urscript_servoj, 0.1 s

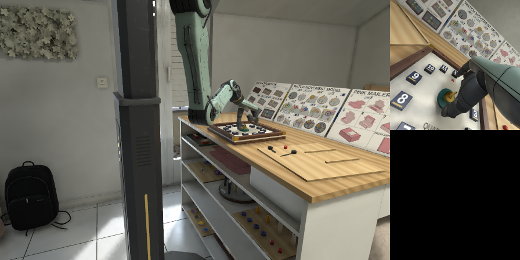R joints -41 9 101 -28 -77 40, 553 304 57, 10 0 -99, 99 -1 10, 68, tips 20 -3 149, 20 116 150, 8 53 90, -13 48 79. Torso joints 725. Base. Camera -231 -804 371, 37 90 -25, 93 -38 0
servoj([-0.7186, 0.1551, 1.7613, -0.4848, -1.3384, 0.6975])
rq_move(104)
set_thumb([0.020, -0.003, 0.149])
set_index([0.020, 0.116, 0.150])
set_middle([0.008, 0.053, 0.090])
set_ring([-0.013, 0.048, 0.079])
set_torso([0.725])
set_base([0.000, 0.000, 0.0000])

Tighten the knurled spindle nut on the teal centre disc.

servoj([-0.7166, 0.1560, 1.7572, -0.4891, -1.3289, 0.6987])
set_base([0.000, 0.000, -0.0002])
